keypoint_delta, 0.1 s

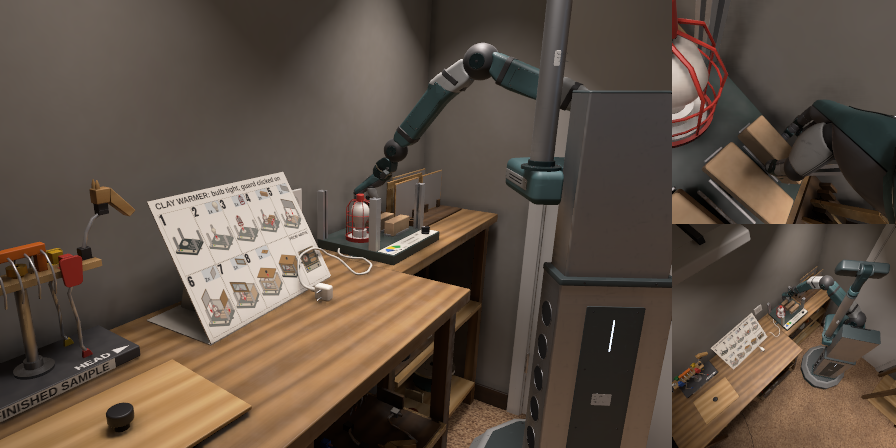R 104 408 1589, 11 99 -3, -87 11 48, 21, tips 15 21 124, 15 70 125, 7 44 63. Base. Camera 471, 0 27 96, 100 0 0

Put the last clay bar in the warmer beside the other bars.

R500497501508499495491502505t500493500i501507500m500500506 B500500500
